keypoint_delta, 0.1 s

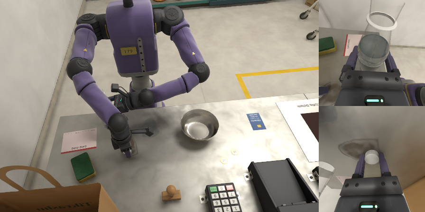R -160 743 409, 0 100 0, 32 0 -95, 32. L -250 649 549, -97 25 -1, -1 0 100, 60. Camera 766, -4 76 64, 100 5 0

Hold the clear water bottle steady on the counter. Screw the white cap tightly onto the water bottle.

R497467502498500492501500509 L500500500500500493500500507
